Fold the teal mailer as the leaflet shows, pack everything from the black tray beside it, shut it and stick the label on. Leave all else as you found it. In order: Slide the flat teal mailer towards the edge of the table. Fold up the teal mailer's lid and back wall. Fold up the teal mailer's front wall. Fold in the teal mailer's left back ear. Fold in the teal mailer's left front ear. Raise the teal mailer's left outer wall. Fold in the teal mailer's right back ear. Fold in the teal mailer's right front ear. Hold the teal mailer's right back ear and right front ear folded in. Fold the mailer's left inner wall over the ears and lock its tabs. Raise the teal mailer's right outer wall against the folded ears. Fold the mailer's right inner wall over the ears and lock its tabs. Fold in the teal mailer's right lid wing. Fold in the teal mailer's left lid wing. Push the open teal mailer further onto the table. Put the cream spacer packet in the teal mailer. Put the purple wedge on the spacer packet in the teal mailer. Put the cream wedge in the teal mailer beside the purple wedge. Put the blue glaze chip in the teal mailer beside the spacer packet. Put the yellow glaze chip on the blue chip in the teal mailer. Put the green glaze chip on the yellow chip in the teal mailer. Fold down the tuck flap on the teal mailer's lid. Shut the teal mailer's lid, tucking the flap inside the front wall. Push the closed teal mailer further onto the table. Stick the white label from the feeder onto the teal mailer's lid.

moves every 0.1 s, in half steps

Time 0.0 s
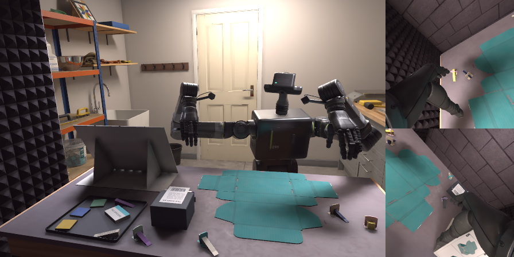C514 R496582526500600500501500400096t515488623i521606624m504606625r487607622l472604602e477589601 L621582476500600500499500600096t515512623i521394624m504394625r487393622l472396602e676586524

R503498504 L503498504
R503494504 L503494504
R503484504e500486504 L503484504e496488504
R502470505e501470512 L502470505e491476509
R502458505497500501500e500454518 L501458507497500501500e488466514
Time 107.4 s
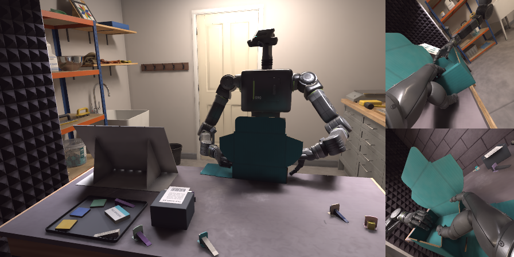C514 R549613545593514465467489406084t526511623i522605624m513615622r490541566l479539559e515610662 L598623530460591513587542473035t516477624i521426625m504429625r488428622l473420609e677590578

L496452500496500485500t499502500i499500500m500498500l500502500
L496446500492500476500i500502500l500505500
L496452500488500470500i500501500
L493458501488500465500t500501500e502456470
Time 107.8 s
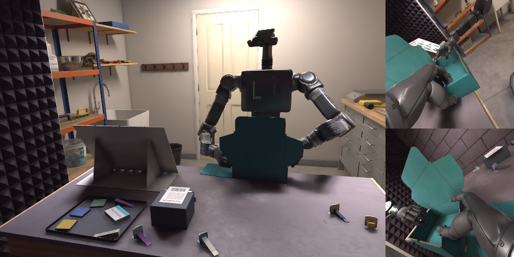C514 R549613545593514465467489406084t526511623i522605624m513615622r490541566l479539559e515610662 L598614530473596508591528471036t515478624i521428625m504428625r488427622l473425609e678585575

L491458500488500465500
L491458500490500466500
L496462498491500469500
L516474486495500479500
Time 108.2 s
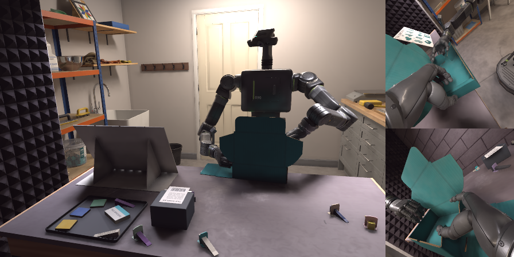C514 R549613545593514465467489406084t526511623i522605624m513615622r490541566l479539559e515610662 L597606530496600501595504470037t515479624i521427625m504428625r488427622l473425609e676576569

L534490477
L530506480
L513518491
L501524498500500500500
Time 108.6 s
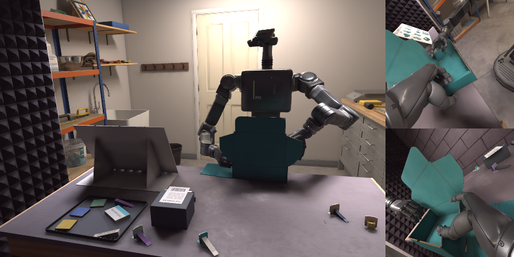C514 R549613545593514465467489406084t526511623i522605624m513615622r490541566l479539559e515610662 L603607527500600500595500470037t515479624i521427625m504428625r488427622l473425609e678574568

L498526499
L498528499
L500534500
L501534498
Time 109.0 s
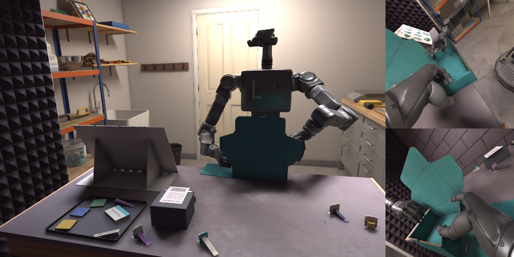C514 R549613545593514465467489406083t526512623i522605624m512615622r490541566l479539559e515610662 L602608527497600500595502470035t515479624i521430624m504429624r488427622l473425609e678576569

L504528497i500497501m499498501
L504514497i500496502
L504498497i500495502m499497502
L502484496i500495502
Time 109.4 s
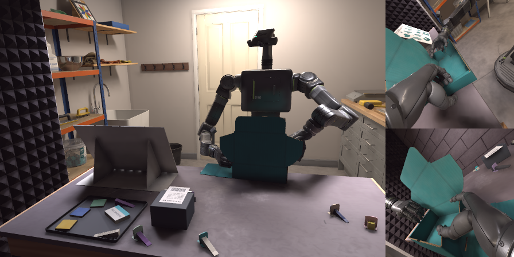C514 R549613545593514465467489406083t526511623i522605624m513614622r490541566l479539559e515610662 L602608527499600501595501470037t515479624i521427626m504427625r488427622l473425609e678575569

L499472497
L498476499i500501500
Li500502499m501501499
hold
L499500497
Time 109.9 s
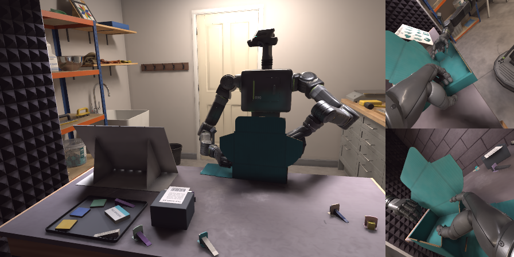C514 R549613545593514465466489406083t526511623i522605624m513614622r490541566l479539559e515610662 L602604527500600500595500470037t515479624i521427626m504427626r488427622l473425609e678574568

hold
Lt500501501i500498501
Lt500509502i501489502m500494501r500506497l500502499
Lt500520502i502480502m500483502r501523485l503517495
Lt500528499i502472499m501473501r502532464l506533478
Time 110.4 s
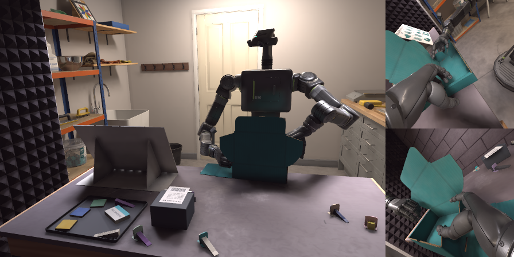C514 R549613545593514465466489406083t526511623i522605624m513614622r490541566l479539559e515610662 L602604527500600500595500470055t515488626i522416628m504421626r488436617l473430608e678574568

Lt500524497i502481498m502473499r502524455l506532460
Li501487497r501510465l502518458
Lr501502483l500503473
Lr500500495l500500492
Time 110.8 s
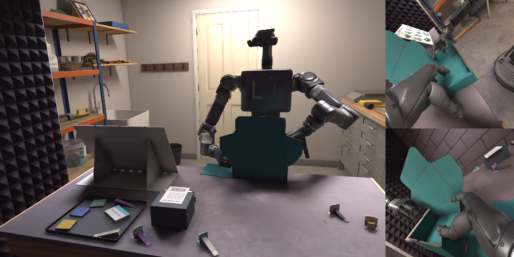C514 R549613545593514465466489406083t526511623i522605624m513614622r490541566l479539559e515610662 L602604527500600500595500470096t515512623i524394624m506394625r490460571l478461562e678574568

Lt500498501i500501500m500501500r500500495l501499497
L476500504500490500500t500490501i500506501m500506500
L440498512500476500500t500488501i500511501m500512500
L411498520500466500500t500487501i500514501m500512500l500500499
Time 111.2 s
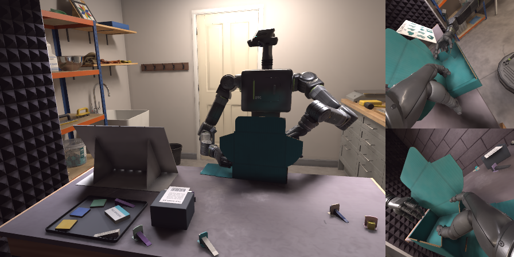C514 R549613545593514465466489406083t526511623i522605624m513614622r490541566l479539559e515610662 L595604529500600500598500480085t515503624i524403626m506403625r490460567l479461560e676575568

L403496523500462500500i500512500m500512500
L409504521500464500500i500511500m500512500
L421518519500468500500i500504500m500505500
L445550512500476500500t500499498i500504500m500505500
